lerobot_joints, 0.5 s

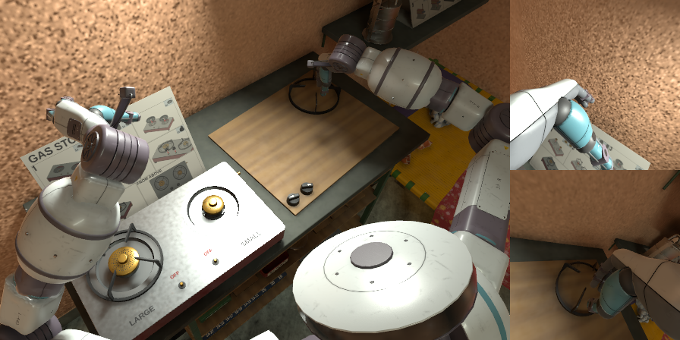R joints 136 59 -93 93 -117 77 -117, 864 -421 112, 0 1 -100, 89 -45 -1, 24, tips 21 36 153, 30 80 154, 6 80 154. L joints 113 51 -32 124 42 -107 109, 737 280 412, 70 -38 -61, -55 -83 -11, 119, tips 21 13 152, 30 -130 154, 6 -130 154. Torso joints 288. Camera 64 254 1013, 52 -27 -81, -44 -90 2
{"right_j1.pos": 136.0, "right_j2.pos": 59.4, "right_j3.pos": -93.3, "right_j4.pos": 93.3, "right_j5.pos": -116.7, "right_j6.pos": 77.2, "right_j7.pos": -116.7, "right_grip.pos": 20, "right_thumb_x.pos": 21.0, "right_thumb_y.pos": 35.5, "right_thumb_z.pos": 152.8, "right_index_x.pos": 30.3, "right_index_y.pos": 80.3, "right_index_z.pos": 154.1, "right_middle_x.pos": 5.8, "right_middle_y.pos": 79.9, "right_middle_z.pos": 154.3, "left_j1.pos": 113.0, "left_j2.pos": 51.4, "left_j3.pos": -32.5, "left_j4.pos": 123.6, "left_j5.pos": 42.0, "left_j6.pos": -106.7, "left_j7.pos": 109.2, "left_grip.pos": 100, "left_thumb_x.pos": 21.4, "left_thumb_y.pos": 13.5, "left_thumb_z.pos": 151.9, "left_index_x.pos": 29.9, "left_index_y.pos": -129.6, "left_index_z.pos": 153.6, "left_middle_x.pos": 5.8, "left_middle_y.pos": -130.1, "left_middle_z.pos": 154.5, "t1.pos": 288.1}

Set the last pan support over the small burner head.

{"right_j1.pos": 135.5, "right_j2.pos": 59.7, "right_j3.pos": -94.1, "right_j4.pos": 86.4, "right_j5.pos": -116.7, "right_j6.pos": 74.2, "right_j7.pos": -121.1, "right_grip.pos": 20, "right_thumb_x.pos": 20.9, "right_thumb_y.pos": 35.7, "right_thumb_z.pos": 152.8, "right_index_x.pos": 30.3, "right_index_y.pos": 80.3, "right_index_z.pos": 154.1, "right_middle_x.pos": 5.9, "right_middle_y.pos": 80.1, "right_middle_z.pos": 154.4, "left_j1.pos": 113.0, "left_j2.pos": 51.4, "left_j3.pos": -32.5, "left_j4.pos": 123.6, "left_j5.pos": 42.0, "left_j6.pos": -106.7, "left_j7.pos": 109.2, "left_grip.pos": 100, "left_thumb_x.pos": 21.3, "left_thumb_y.pos": 13.5, "left_thumb_z.pos": 151.9, "left_index_x.pos": 29.9, "left_index_y.pos": -129.5, "left_index_z.pos": 153.6, "left_middle_x.pos": 5.8, "left_middle_y.pos": -130.1, "left_middle_z.pos": 154.5, "t1.pos": 288.5}
